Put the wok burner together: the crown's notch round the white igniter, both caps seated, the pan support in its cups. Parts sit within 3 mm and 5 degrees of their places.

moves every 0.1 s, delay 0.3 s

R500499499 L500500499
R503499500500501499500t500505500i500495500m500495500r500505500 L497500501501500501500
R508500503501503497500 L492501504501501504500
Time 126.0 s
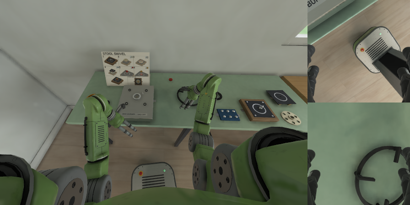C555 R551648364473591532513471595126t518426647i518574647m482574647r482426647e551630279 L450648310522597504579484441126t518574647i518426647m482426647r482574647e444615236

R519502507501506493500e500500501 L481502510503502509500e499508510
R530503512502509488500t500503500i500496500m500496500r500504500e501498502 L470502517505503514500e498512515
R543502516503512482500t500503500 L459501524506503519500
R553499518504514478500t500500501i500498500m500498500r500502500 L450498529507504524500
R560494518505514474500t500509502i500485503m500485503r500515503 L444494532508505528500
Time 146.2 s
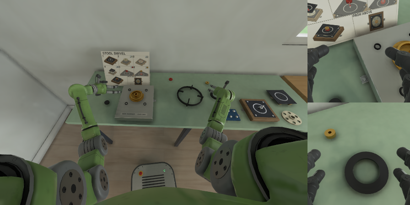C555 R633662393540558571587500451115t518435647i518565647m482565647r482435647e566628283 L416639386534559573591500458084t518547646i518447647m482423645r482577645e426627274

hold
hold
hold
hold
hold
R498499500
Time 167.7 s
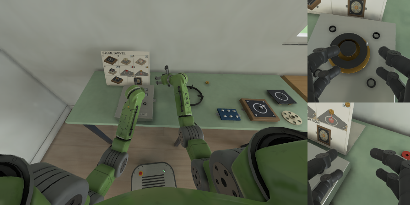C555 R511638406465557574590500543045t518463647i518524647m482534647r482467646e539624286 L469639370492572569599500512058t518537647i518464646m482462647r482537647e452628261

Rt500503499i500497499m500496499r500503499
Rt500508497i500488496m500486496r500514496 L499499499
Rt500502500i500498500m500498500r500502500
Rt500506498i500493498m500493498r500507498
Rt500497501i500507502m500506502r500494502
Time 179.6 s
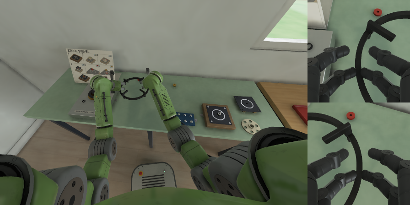C555 R485637389482573566596499527028t518478647i518522646m482510643r482491642e526619282 L434637384506573568600499493028t518522646i518478646m482490643r482510643e440623271

R502499498 L501499498
hold
L501498498
hold
hold
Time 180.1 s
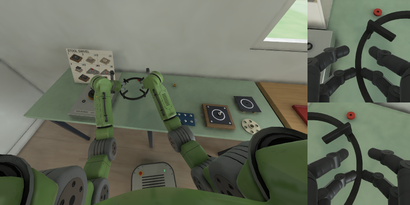C555 R485637389482573565596499527028t518478647i518522646m482510643r482491642e526619282 L434637384506573568600499493028t518522646i518478646m482490643r482510643e440623271

B500502500
B500506498
B499513496
B499521494
B499530493
B499536491
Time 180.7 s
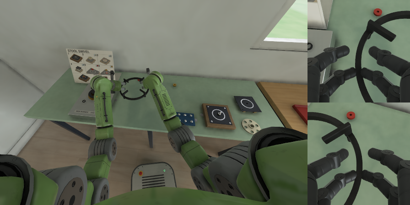C555 R485637389482573566596499527028t518478647i518522646m482510643r482491642e525619282 L433637384505573568600499493028t518522646i518478646m482490643r482510643e439623271

B498542489
B498548487
B498554486
B498558485
B498560484
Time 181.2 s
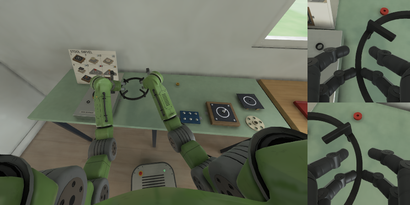C555 R485637389482573565596499527028t518478647i518522646m482510643r482491642e523619281 L433637384505573568600499493028t518522646i518478646m482490643r482510643e437624271

B498564483
B498566483
B497568482
B497568482
B498568482
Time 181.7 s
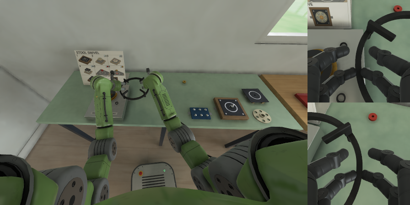C555 R485637389482573566596499527028t518478647i518522646m482510643r482491642e526619282 L434637384505573568600499493028t518522646i518478646m482490643r482510643e439624271

B498566483
B498565483
B498562484
B498557485
B498553486
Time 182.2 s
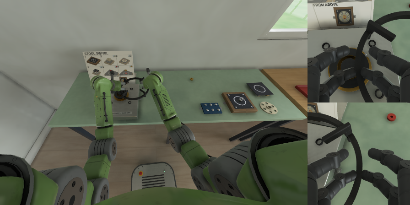C555 R485637389482573566596499527028t518478647i518522646m482510643r482491642e526619282 L434637384506573568600499493028t518522646i518478646m482490643r482510643e440624272

B498548487
B498542489
L502498498 B498535491
B499529492
B499522494
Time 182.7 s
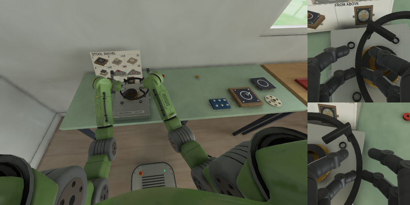C555 R485637389482573566596499527028t518478647i518522646m482510643r482490642e525619282 L434637384506573568600499493028t518522646i518478646m482490643r482510643e439623271

B500514496
B500506499
hold
hold
hold
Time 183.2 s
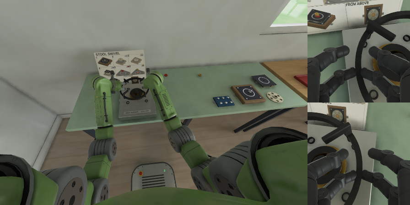C555 R486637389482573566596499527028t518478647i518522646m482510643r482490642e528619282 L434637384506573568600499493028t518522646i518478646m482490643r482510643e441624271

hold
hold
hold
hold
hold
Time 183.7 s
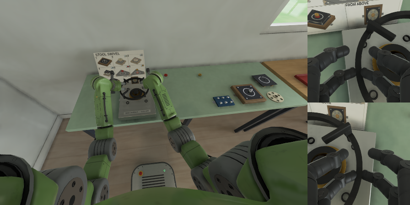C555 R485637389482573566596499527028t518478647i518522646m482510643r482490642e526619282 L434637383506573568600499493028t518522646i518478646m482490643r482510643e439624271

hold
R502501499 L501501499
R501505500 L501505500
R501512503 L501511502
R501517505 L501517504499500500500
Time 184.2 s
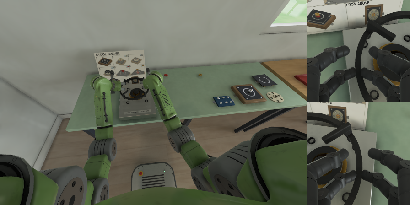C555 R485637389482573566596499527028t518478647i518522646m482510643r482490642e526619282 L434637383506573568600499493028t518522646i518478646m482490643r482510643e440624271

R502524507499499500500 L502523506499499500500
R503526508 L503525507
R503524507 L503522506
R502519504 L502518504
R501512502499499501500 L501511501
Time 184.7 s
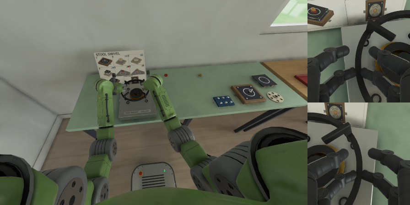C555 R485646392482574565596499528028t518478647i518522646m482510643r482491642e527621283 L434647386505574567600499494028t518522646i518478646m482490643r482510643e440626272

R501505501 L501505500500500501500
R501500499500500500500 L501501499
R501499498
hold
hold
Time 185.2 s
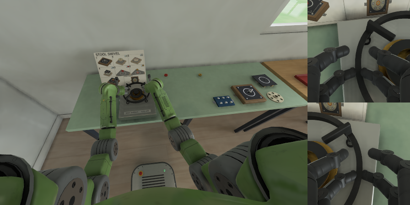C555 R486654395481575564596500529028t518478647i518522646m482510643r482491642e527622284 L435654388505574567600499494028t518522646i518478646m482490643r482510643e440627272

R500501499 L500501499
R500504499 L499504499500499499500
R500505499 L499506498
R500505499 L500505498
R501505498 L500505498
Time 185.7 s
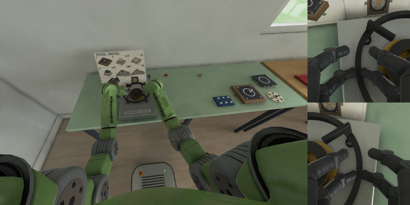C555 R486656395481574564596499529028t518478647i518522646m482510643r482491642e527623284 L435656389504574567600499494028t518522646i518478646m482490643r482510643e440627272

R501504498 L501503498
R501502498 L501502498
R501501498 L501501498
hold
hold
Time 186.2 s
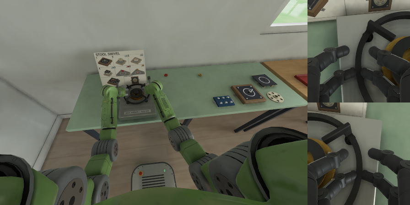C555 R486659395481574564596499529028t518478647i518522646m482510643r482491642e527624284 L434659389504574567600499495028t518522646i518478646m482490643r482510643e441628271

R500500499m500492496r500508496 L500500499m500509496r500492496
Rm500499500r500501500 Lm500500501r500499500
Rt500499500i500501500m500501500r500499500 Lt500501500i500499500m500499500r500501500
R501499499t500498500i500502500m500501500r500498500 Lt500502500i500498500m500498500r500501500
Rt500497500i500503500m500502500r500498500 L500499499t500503500i500497500m500498500r500502500
Rt500496500i500504500m500502500r500498500 Lt500504500i500496500m500498500r500502500
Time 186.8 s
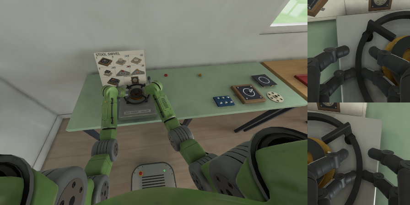C555 R485659395481574564596499529028t518478647i518522646m482511643r482490642e527624284 L434659389504574567600499495028t518522646i518478646m482490643r482511643e440628272

R500498499t500494500i500506500m500512502r500487502 Lt500506500i500494500m500488502r500513502
Rt500496500m500513503r500486503 Lt500504500m500486502r500514502
Ri500503500m500513503r500487503 Li500497500m500487503r500513503
Rm500508502r500492502 Lm500492502
Rt500499500i500502500m500506501r500494501 L501498499t500502500i500498500m500494501r500506501
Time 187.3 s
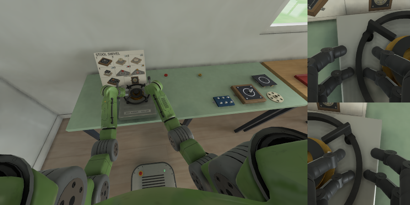C555 R486659395481575564596499529041t518471647i518528646m482520645r482480644e527623284 L434659389504574567600499495040t518529647i518472647m482480645r482521645e440628271

R501495499t500493500i500507500m500510500r500490501 L501495499t500508500i500492500m500490500r500510500
R501489498t500491500i500509500m500510500r500490500 L501490499t500509500i500491500m500490500r500510500
R503479496r500492500 L500482497m500492500
R505472491m500505500 L499474494
R511466481t500499500 L495467486
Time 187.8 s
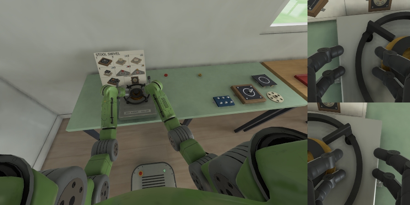C555 R486658395481575564596499529049t518467647i518532646m482531647r482468647e527623284 L434658389504574567600499495050t518533647i518468647m482468646r482532646e440628271

R517463470 L491462478
R521465464 L489463472
R522468464 L489466471
R519474470 L491473475
R515480476 L492479480
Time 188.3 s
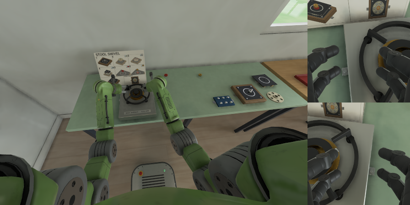C555 R492641384481574564596500529060t518462647i518538646m482538646r482462646e530622276 L431641381504574567600499495060t518538647i518462647m482463646r482537646e439625268

R510487484 L494486487
R507493490 L497492492
R504497495 L499496496
hold
hold
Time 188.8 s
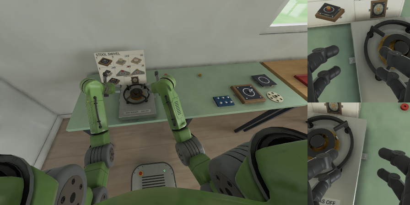C555 R498632374481574564596500529060t518462647i518538646m482538646r482462646e534622270 L427632373504574567600499495060t518538647i518462647m482463646r482537646e438623265

hold
R500499499
hold
R499499499 L500500499
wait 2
L500499499
hold
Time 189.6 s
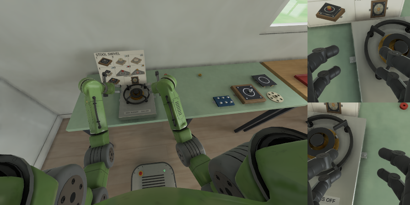C555 R498631373481575564596499529060t518462647i518538646m482538646r482462646e534621269 L427631372504574567600499495060t518538647i518462647m482463646r482537646e438623264

hold
hold
hold
hold
hold
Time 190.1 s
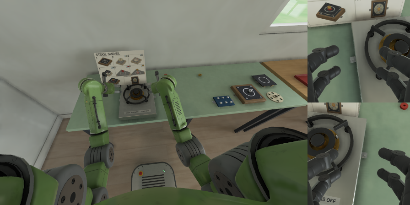C555 R498631373481575564596499529060t518462647i518538646m482538646r482462646e534621269 L427632372504574567600499495060t518538647i518462647m482463646r482537646e438623264

hold
hold
hold
hold
hold
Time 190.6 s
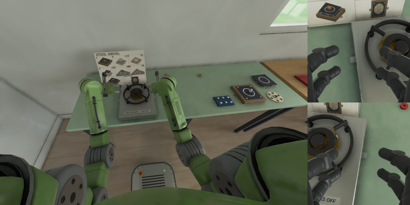C555 R498631373481575564596499529060t518462647i518538646m482538646r482462646e534621269 L427632372504574567600499495060t518538647i518462647m482463646r482537646e438623264

done
